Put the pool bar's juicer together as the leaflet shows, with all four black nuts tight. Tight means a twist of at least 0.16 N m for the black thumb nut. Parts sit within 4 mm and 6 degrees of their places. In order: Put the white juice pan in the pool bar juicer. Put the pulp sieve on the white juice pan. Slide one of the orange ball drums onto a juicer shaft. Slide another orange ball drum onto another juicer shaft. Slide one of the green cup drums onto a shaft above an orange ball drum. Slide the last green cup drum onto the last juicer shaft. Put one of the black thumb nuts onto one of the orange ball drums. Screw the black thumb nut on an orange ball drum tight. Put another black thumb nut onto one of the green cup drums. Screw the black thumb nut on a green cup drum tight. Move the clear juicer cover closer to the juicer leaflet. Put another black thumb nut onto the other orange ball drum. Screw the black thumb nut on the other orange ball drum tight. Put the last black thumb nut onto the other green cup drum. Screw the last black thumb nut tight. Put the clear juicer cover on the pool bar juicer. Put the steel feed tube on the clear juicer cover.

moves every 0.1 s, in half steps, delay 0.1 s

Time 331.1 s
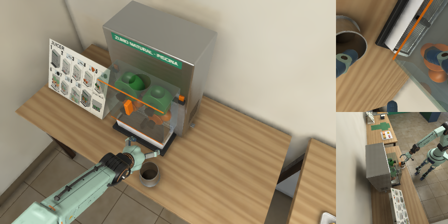C557 R478715340525582552542443571107t500439647i553531647m447531647e427616243

R527548467466504516500
R525552471469506513500
R516562481478504508500
R508566491490502503500
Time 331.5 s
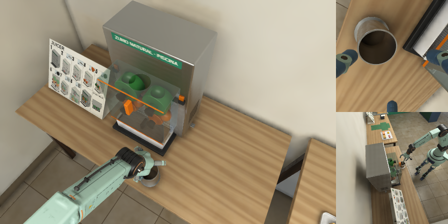C557 R484729333517594529549467580107t500439647i553531647m447531647e435624251

R503542497
R500514500
R499502498500500500500
hold
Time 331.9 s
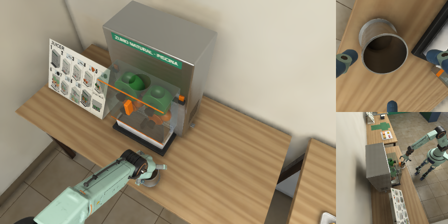C557 R484735332516595528550468581107t500439647i553531647m447531647e436626253

R500502500
R495524504
R492546506
R494548505
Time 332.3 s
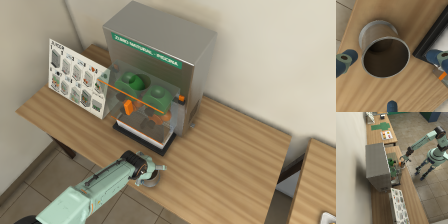C557 R484738333516595528550468581107t500439647i553531647m447531647e436627254

R496544501500498500500
R497538500
R500534500
R500532500
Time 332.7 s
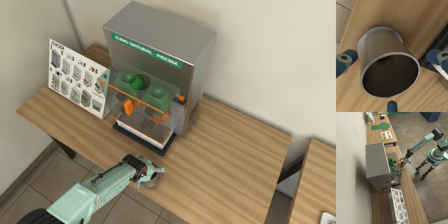C557 R483748333516595528549468581107t500439647i553531647m447531647e438631258

R500530500
R500520500
hold
hold
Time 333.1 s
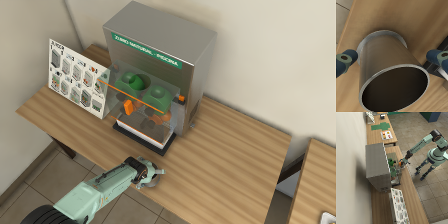C557 R483753333516595528549468581107t500439647i553531647m447531647e439634261

hold
Rt500514500i490494500m509494500
hold
Ri490494500m510494500
Rt500492500i491494500m510494500
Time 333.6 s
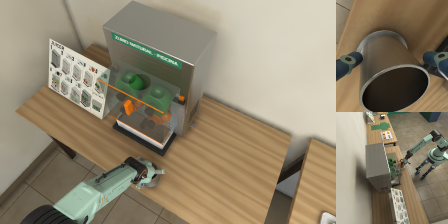C557 R483753333516595528549468581091t500448647i547527647m452527647e439634261

Rt500496500i494496500m506497500
Rt500510498i480488496m520489496
Rt500527495i467482489m533482489
Rt500526495i464481487m535481488
